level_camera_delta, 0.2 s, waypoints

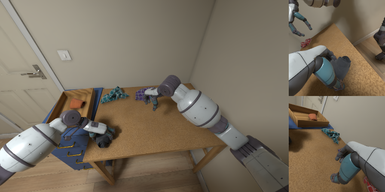R 43 534 514, 1 100 0, -57 0 82, 56, tips 21 20 153, 30 96 155, 6 96 155. L -271 683 355, 1 100 0, -98 1 -18, 82, tips 22 -7 155, 30 -107 155, 6 -113 154. Base. Head -6 41. Camera 1507, 0 66 75, 100 0 0

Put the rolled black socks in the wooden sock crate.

R500500500500500500501t500500500m500500500 L500500500500500500510t500509498i500493499m500500500 B500500500
